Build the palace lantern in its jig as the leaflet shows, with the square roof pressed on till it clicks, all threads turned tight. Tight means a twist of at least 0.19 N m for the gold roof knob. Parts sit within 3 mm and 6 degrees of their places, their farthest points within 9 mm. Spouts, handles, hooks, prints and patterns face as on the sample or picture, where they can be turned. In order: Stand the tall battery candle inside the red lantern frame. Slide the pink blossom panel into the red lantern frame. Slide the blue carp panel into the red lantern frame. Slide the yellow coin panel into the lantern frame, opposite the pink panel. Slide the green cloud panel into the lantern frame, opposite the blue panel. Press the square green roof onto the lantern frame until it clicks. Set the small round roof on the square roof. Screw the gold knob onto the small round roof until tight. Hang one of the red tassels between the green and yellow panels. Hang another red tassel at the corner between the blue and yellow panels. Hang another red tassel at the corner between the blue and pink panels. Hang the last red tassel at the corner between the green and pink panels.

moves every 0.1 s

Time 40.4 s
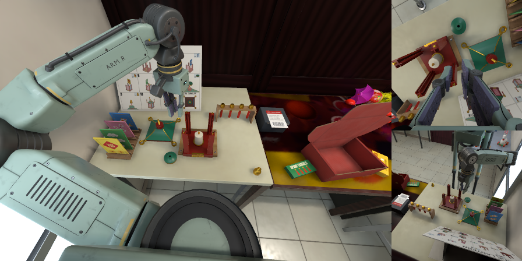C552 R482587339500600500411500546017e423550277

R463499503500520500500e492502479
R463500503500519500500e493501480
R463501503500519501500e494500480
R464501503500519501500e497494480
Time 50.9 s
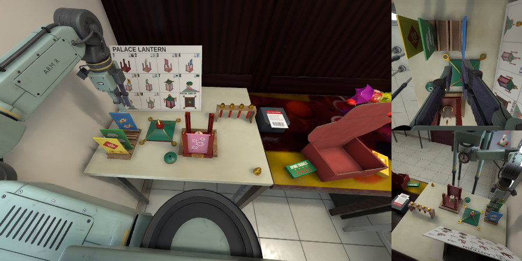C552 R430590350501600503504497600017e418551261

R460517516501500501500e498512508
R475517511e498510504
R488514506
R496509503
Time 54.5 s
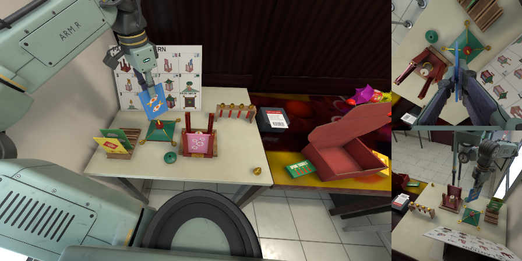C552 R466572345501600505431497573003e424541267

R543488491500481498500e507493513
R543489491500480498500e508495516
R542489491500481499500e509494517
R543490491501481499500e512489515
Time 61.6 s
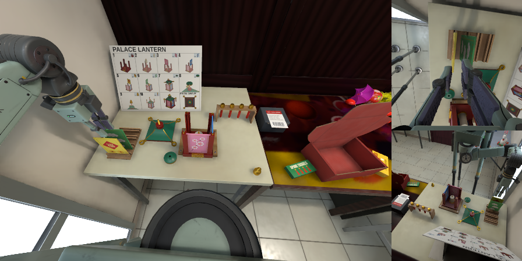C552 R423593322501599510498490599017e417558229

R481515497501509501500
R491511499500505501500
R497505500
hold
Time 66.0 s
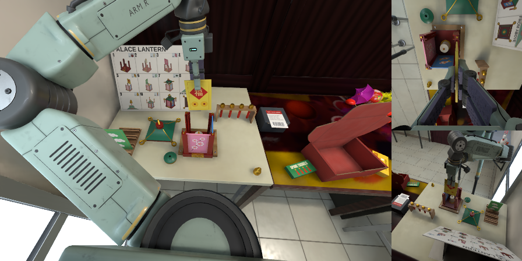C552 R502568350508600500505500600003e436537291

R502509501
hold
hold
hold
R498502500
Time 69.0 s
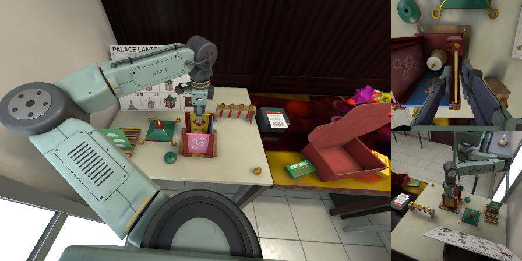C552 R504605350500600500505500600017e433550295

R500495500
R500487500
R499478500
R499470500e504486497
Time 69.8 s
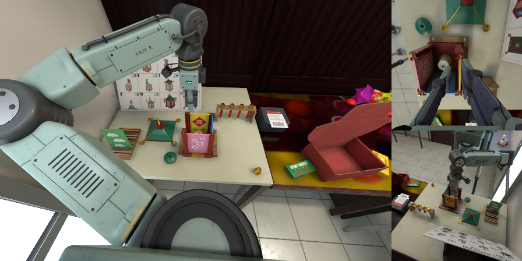C552 R494588348500600500505500600017e431544288

R450493491e480507468
R447496490498499500500e481509467
R447499489e483510468
R448501489e485510469
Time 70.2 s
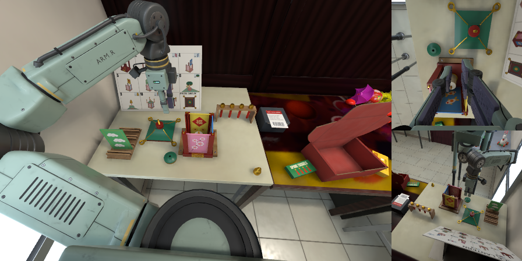C552 R472587343501600498504502600017e423548274

R447501489499499501500e489501465
R448502490e494493465
R447503490499499501500e494498468
R449504490e494505475
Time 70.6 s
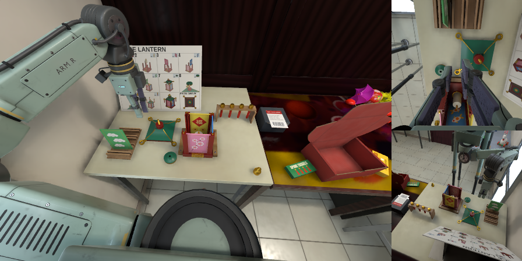C552 R450587338500600497502503600017e419548260

R448506490499499501500e495506478
R447508490498499501500e499496476
R451511490e500495479
R457514492e498503485
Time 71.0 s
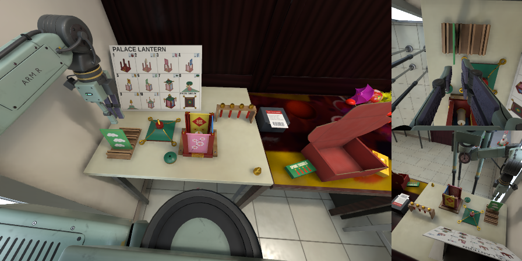C552 R428591334500600495501505600017e418549250

R467516494500499500500
R480516496
R492511499500500501500
R499505500
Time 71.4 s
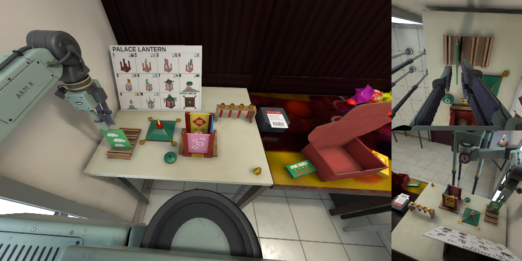C552 R421597332500600495501505600017e416553247

hold
R500500500
hold
R500503500
R500508500499500500500
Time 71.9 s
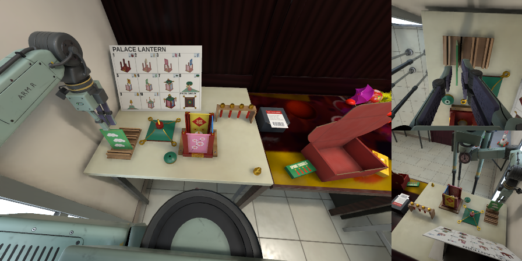C552 R420598332500600495501505600017e416553247

R500516500
R500523500e498508499
R500522499
R500517499
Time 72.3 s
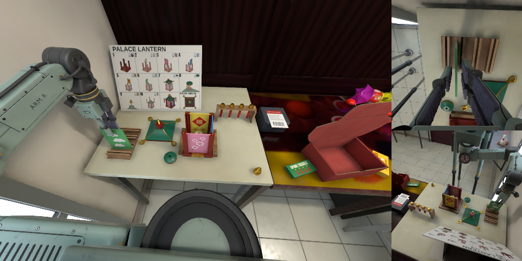C552 R420606332500600494501506600017e415556247

R500510499500499500483
R500505499
R500502500
hold
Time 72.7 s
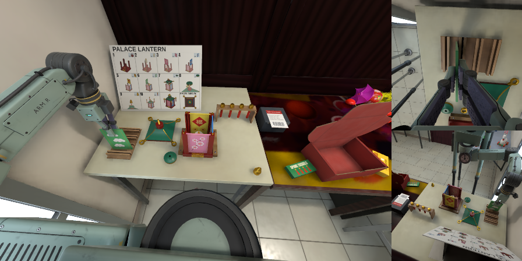C552 R420608332500600494500506600003e415558246

hold
hold
hold
hold
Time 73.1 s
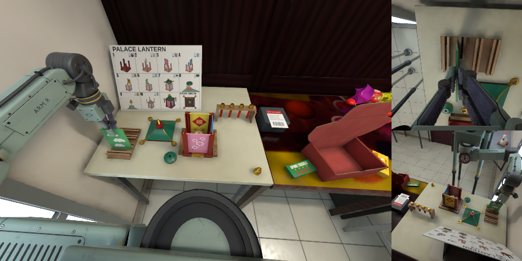C552 R420608332500600494500506600003e415558246

R500491500
R500482501
R502475501500498500500
R505471501500494500500e504484502
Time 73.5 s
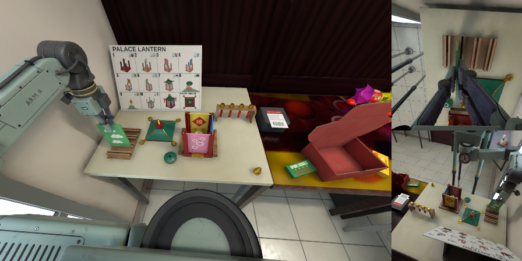C552 R421601332500600494498506600003e416555247

R512470501501488499500e506479502
R519472501501483499500
R525474501501481499500
R528476501501481499500
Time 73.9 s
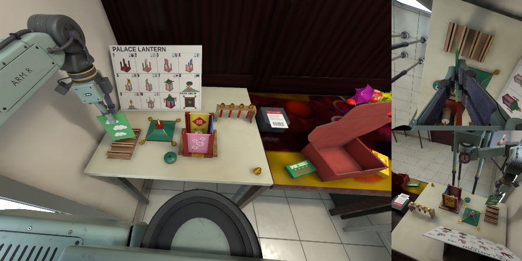C552 R430589333502600496473505596003e418547247

R529480501501481499500e507482501
R531482501501480498500e505488504
R532482501501480498500e502496506
R532484502501481499500e502496507
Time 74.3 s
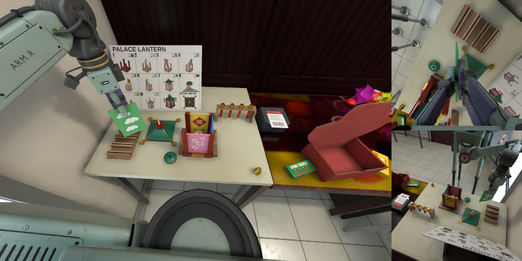C552 R443581333505600499447504585003e420542249

R532485502501481499500e501498509
R533485501501480499500e501498510
R532486501501480499500e501501512
R533487501501480500500e502498513
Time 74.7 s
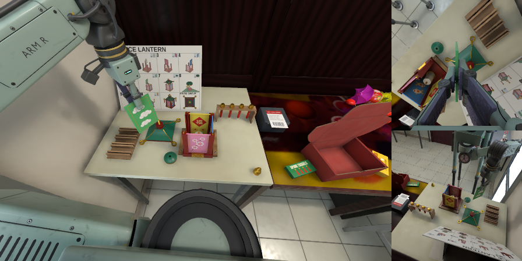C552 R457575334505600502425502566003e421541253

R534488502501481500500e502499516
R534487502501481500500e503499519
R533488501501480499500e504498518
R533489501502480499500e505499520
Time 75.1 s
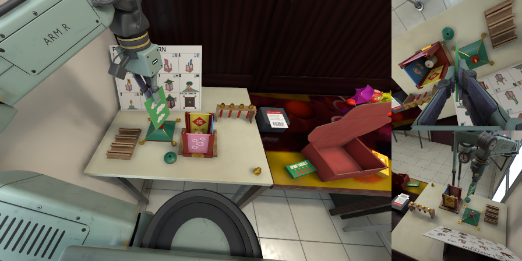C552 R471569335504600505409501541003e422540260

R534490501502480500500e506497521
R535492502501481500500e508495523
R535495502501481500500e510493523
R532500501501482500500e509496521
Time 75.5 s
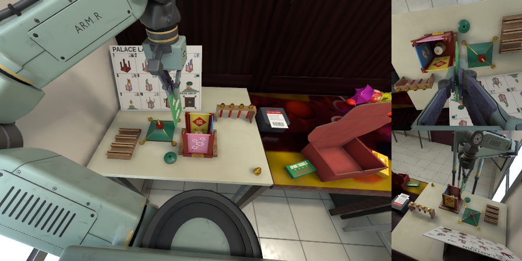C552 R486567336501600508401500515003e426538270

R522506501501488500500e505500515
R512510501501493500500e501507512
R504507500e498509507
R501503500500499499500
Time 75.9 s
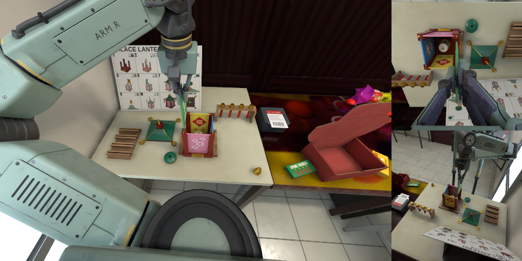C552 R491570336500600509400500505003e427540275

hold
hold
R499502499
R499505498500501501500
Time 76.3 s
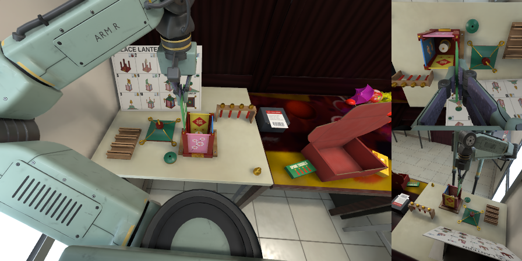C552 R491570336501600509400500505003e426540275

R499507498
R500507500
R500505500498500500500
R500503501497500500500
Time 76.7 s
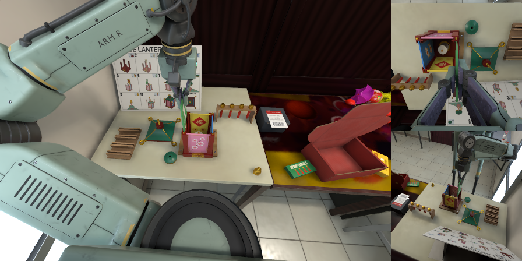C552 R491573336500600507400500506003e426542276

R500506503495500500500
R500512505494500501500
R500522505496500501500
R500530503498500500500e497510503
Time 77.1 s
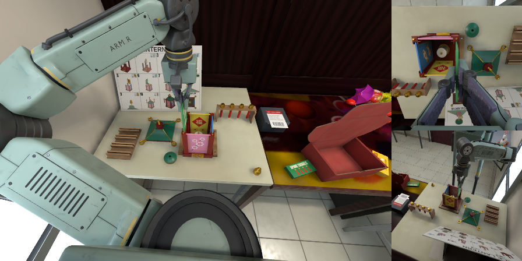C552 R491580337499600500400499506003e426543279

R500539501e494515500
R500542500500500500500e493518500
R500541500e493520501
R500536500e494518501
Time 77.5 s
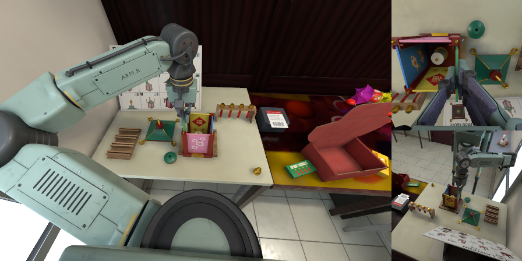C552 R491597338500600500400500506003e424551280

R500526500e496512500
R500517500e498507500
R500511500
R500506500
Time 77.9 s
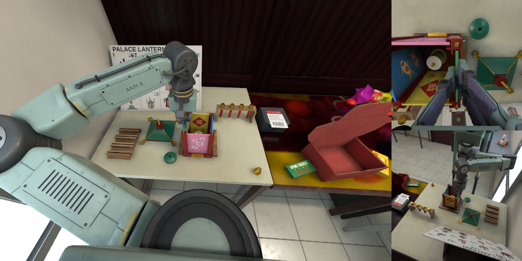C552 R491604338500600500400500506003e423555280

R500502500
hold
hold
R500501500500500500511
hold
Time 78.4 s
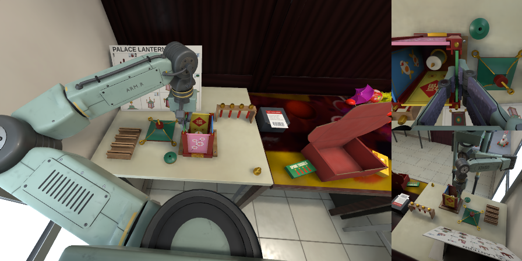C552 R491605338499600500400499506005e423555280

R500501500
hold
hold
hold
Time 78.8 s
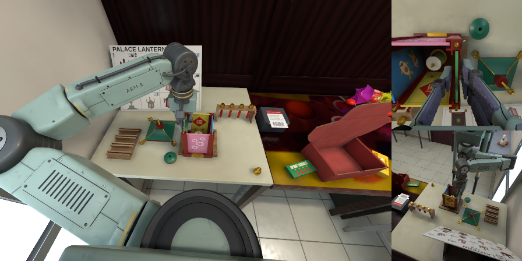C552 R491605337500600500400500506017e422555280

R500495500
R500487500
R499476500
R499467501e505483499
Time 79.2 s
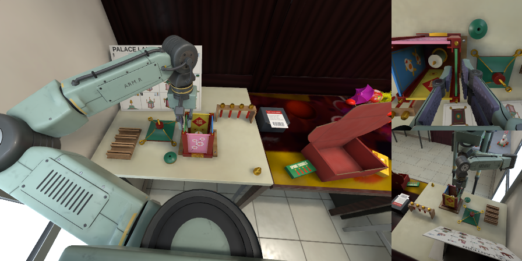C552 R491599337500600500400499506017e423553280

R493468505500500500540
R483477511500500500540
R471492518500500500540
R461504524499500500537e495510496
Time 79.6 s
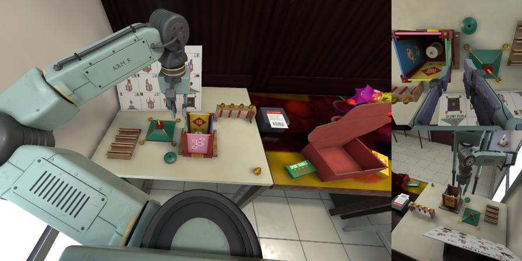C552 R484590342500600500400500506029e423550278

R455513527500499500500e494513495
R456519527e496505493
R459525525e497501493
R464529522e497506497
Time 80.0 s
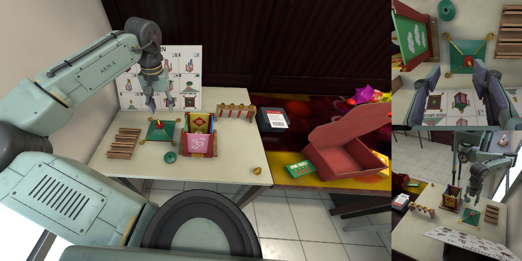C552 R466597353500600500400500505058e422553276

R474529516e497510500
R487524508
R496514503
R499506500
